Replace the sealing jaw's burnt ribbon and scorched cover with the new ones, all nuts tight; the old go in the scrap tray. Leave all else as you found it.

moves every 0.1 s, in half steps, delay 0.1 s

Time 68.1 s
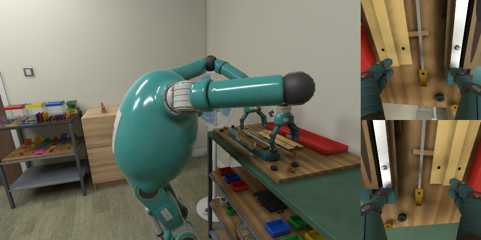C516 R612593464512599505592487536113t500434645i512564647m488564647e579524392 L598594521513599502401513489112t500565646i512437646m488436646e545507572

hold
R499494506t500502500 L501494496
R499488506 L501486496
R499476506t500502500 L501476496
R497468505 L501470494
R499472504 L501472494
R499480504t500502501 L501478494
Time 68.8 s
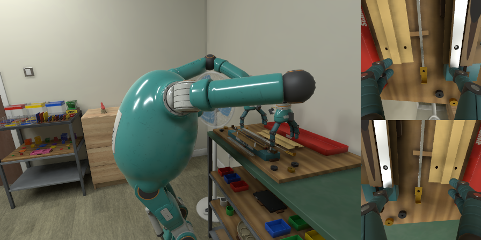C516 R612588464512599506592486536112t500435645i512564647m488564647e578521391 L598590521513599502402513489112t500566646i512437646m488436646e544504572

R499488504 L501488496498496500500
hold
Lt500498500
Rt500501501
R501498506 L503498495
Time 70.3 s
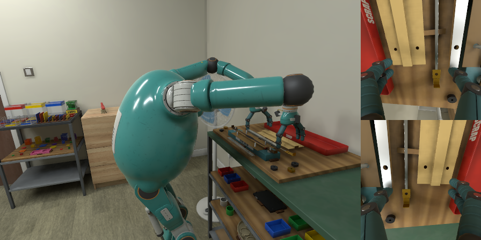C516 R620596466512599506592487536113t500434646i512564647m488564647e581527396 L606597524513599502402513488111t500565646i512437646m488436646e548512569

R499520506t500502500e503504505 L501522494
R499512504 L501510496t500499500
R500502498 L500502502t500499500
R502498491 L498496509t500499500
R504488491 L497486511t500501500
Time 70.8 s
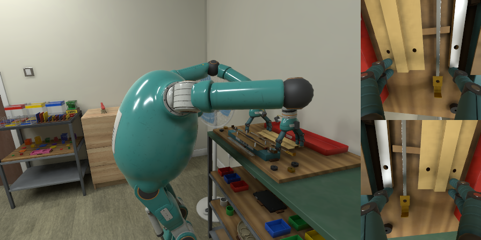C516 R620600466512599506592487536111t500436645i512564647m488564647e581528396 L606602524513599502402513488111t500564645i512437646m488436646e548514570

R502478491 L498478511t500501500
R501482494t500499500 L499484504500500500500
hold
R502500500 L500500500
hold
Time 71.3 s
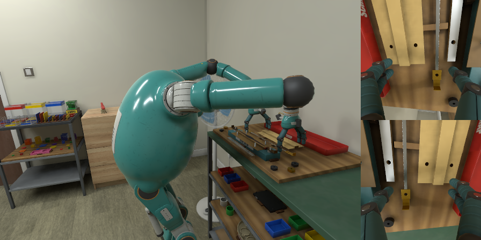C516 R620597464512599506593486535112t500435646i512564647m488564647e580526395 L606599526513599502402513487112t500565645i512437646m488436646e547512571

R500496500t500504500i500496500m500496500 L500496500t500495500i500505500m500505500
R498478500t500512500i500489500m500488500 L500478500t500488500i500513500m500513500
R500462500i500489500 L500460500t500488500
R500464500500506500500t500509500i500489500m500489500 L500462500500496500500t500491500i500512500m500513500
R500476500500512502500t500505500i500489500m500489500 L500476500498490500500t500495500i500513500m500513500
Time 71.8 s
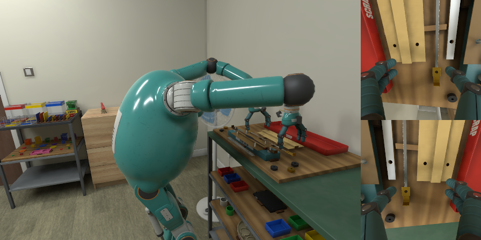C516 R621592464512599506593486535092t500445646i512554647m488554647e580523394 L606593526513599502402513487090t500554646i512448646m488448646e546509571

R498480499503520503500t500504500i500489500m500488500 L499480502496478501500t500496500i500513500m500513500e495482497
R495478495503530503500t500505500i500489500m500488500 L492478502497468503500t500495500i500512500m500512500
R487482489503536503500t500507500i500488500m500488500 L482482502497464503500t500492500i500512500m500512500
R479492482503536505500t500508500i500488500m500488500 L470494505497464503500t500491500i500512500m500512500
R477494481503536503500t500509500i500488500m500488500 L469494508496464501500t500490500i500512500m500512500
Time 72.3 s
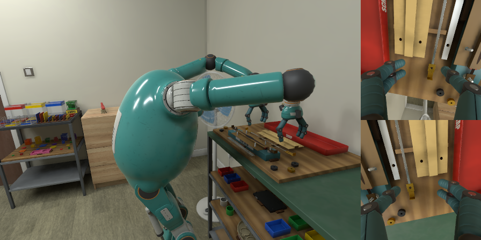C516 R618587463511599506599489510068t500453646i512538647m488537647e579521392 L603588526511599502408511462065t500546646i512465646m488465646e544504572

R474496479501534504500t500509500i500488500m500488500 L468496506497466503500t500490500i500512500m500512500
R474500479501534506500t500511500i500488500m500488500 L466500506495466503500t500488500i500512500m500512500
R474502479501536506500t500512500i500487500m500487500 L466500506497464503500t500488500i500511500m500510500
R472502480501536504500t500512500i500493500m500494500 L468500506497464503500t500488500i500505500m500505500
R474500479503534503500t500512500i500494500m500494500 L468502506497464503500t500488500i500504500m500504500e488484509
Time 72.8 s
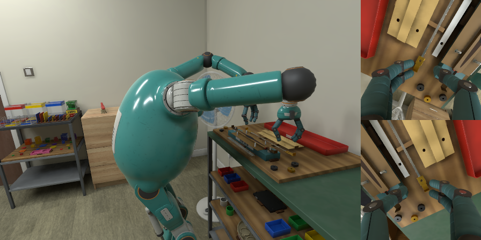C516 R611586457508600504597494476036t500468646i512521647m488520647e575520386 L594587528508600502426507433032t500530646i512481647m488481647e540500577

R474500479503534503500t500513500i500496500e487490479 L466502506497464503500t500493500i500501500m500501500e486484510
R474500479501536504500t500504499i500495499m500495499e487488481 L466500506497466503500t500491497i500509498m500509498e485484508
R474500479501536504500t500515494i500486495m500486495 L468500506497466503500t500497500i500501500m500501500
R474502479501534504500t500503499i500497499m500498499 L468500506499464502500t500491497i500506498m500506498
R474502479501534504500t500514496i500491497m500492497 L466502506499464502500t500481492i500513494m500513494
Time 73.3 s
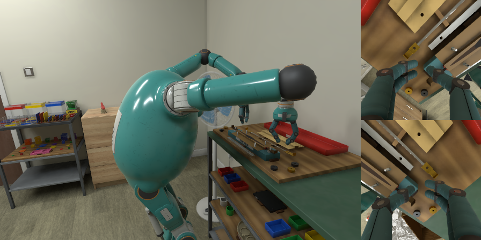C516 R605586452506600504585497448016t500481644i512514646m488513646e572518381 L586587529506600501450504414015t500519644i512487646m488487646e537496579

R477500481501536504500t500497503i500506502m500507502 L468500506499464502500t500499500i500499500m500500501
R477500483499536504500i500506502 L471500507499464504500t500505503i500494502m500494502
R479502482499534504500 L475502506499464504500
R482502484500534502500 L479502505499466502500
R485500487500536502500 L478500503499466502500
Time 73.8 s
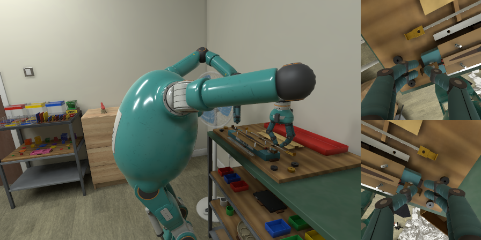C516 R598587446503600502560500420015t500483645i512515646m488515646e568517375 L577588531503600501486501401014t500516645i512485646m488485646e533493581

R487498489499536504500 L482500502499464502500
R487500491499536504500 L484500502499464502500e494488499
R492502494499534502500 L488500503499464502500e497488495
R495500495499532502500 L492500502499466504500e498492499
R496500499500520502500 L496500501500480502500e500496498
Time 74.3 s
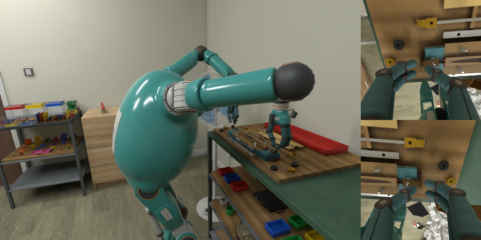C516 R595587443501600501531501405016t500483645i512516647m488516646e566517374 L572588532501600500520500402016t500517645i512484646m488484646e532491581

hold
R500500500 L500500500500500500500
hold
R500504500 L500504500
R500522500 L500522500
R500538498 L500540498
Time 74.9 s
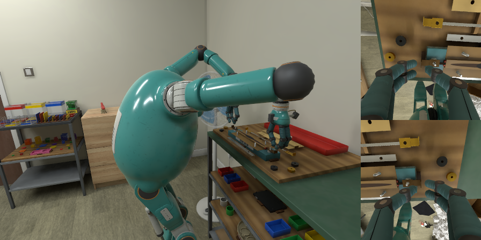C516 R594588443500600502525502403016t500483645i512516647m488516646e566517374 L572588532500600500525500403016t500517645i512484646m488484646e532492581

R500530498 L500530498
hold
hold
hold
Rt500504500i500496500m500497500 Lt500496500i500504500m500504500
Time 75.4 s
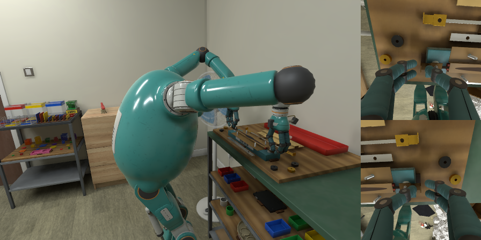C516 R594592443500600502525502403016t500483645i512516647m488516646e567519374 L572593531500600500525500403016t500517645i512484646m488484646e534493581

Rt500505500i500495500m500496500 Lt500495500
Rt500505500 Lt500495500i500505500m500504500
Rt500505500i500495500m500496500 Lt500495500i500505500m500505500
Rt500505500i500495500m500496500 Lt500495500i500505500
Rt500505500i500495500m500496500 Lt500495500i500505500m500505500
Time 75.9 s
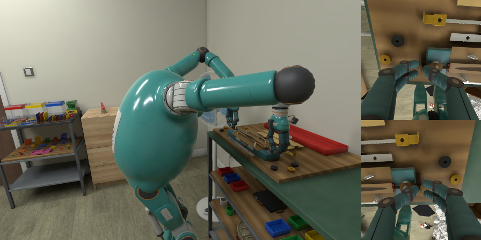C516 R594592443500600502525502403006t500488645i512511647m488512646e567519374 L572593531500600500525500403007t500512645i512489646m488488646e534493581

Rt500505500i500495500m500496500 Lt500495500i500505500m500505500
Rt500500499i500496500m500496500 Lt500500499i500504500m500505500
Rt500499499i500500499m500496500 Lt500497498i500501499m500501499
Rt500503499i500497499m500499500 Lt500494497i500503498m500502498
Rt500508498i500496498m500499499 Lt500490496i500505497m500503498
Rt500511497i500494498m500497498 Li500506497m500504498
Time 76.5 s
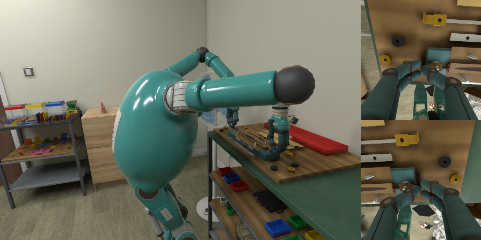C516 R594592443500600502525502403000t500491646i512507647m488507647e567519374 L572593531500600500525500403000t500508645i512493646m488494646e534493581

Rt500508497i500495498m500498498
Ri500494497m500497498
Rt500508496i500493497m500496498
Rt500509496i500492497m500495498
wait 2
R502498500 L500496502
R502492500 L500492502
R500486500e499486502 L500486502
R500482498 L498482500
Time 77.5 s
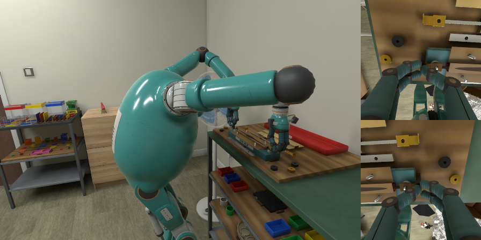C516 R594591443500600502525501403000t500493646i512506647m488506645e567518374 L572592531500600500525500403000t500508645i512494646m488494646e533493581

R500478500 L498480500
R500478500 L500478502
R502482500 L500482502
R501486498 L500486500
R500490498
